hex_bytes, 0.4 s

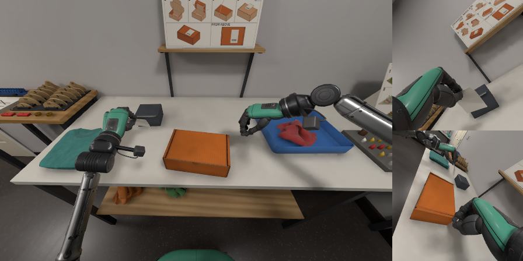R 178 327 334, -16 99 7, -86 -17 47, 0, tips 15 44 124, 21 54 125, 4 50 125, -13 51 122, -27 53 109. L -246 319 406, -2 59 81, 2 81 -59, 0, tips 14 -40 124, 20 -49 125, 4 -52 124, -12 -46 121, -28 -49 110. Base. Head 0 35. Camera 472, 0 69 73, 100 0 0

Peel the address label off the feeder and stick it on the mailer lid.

811815809800800800FFD800800800800800800800800800800800800800800800A7F74555D862852837FFF8008008008008008008008008008008008008008008008058017FF800800
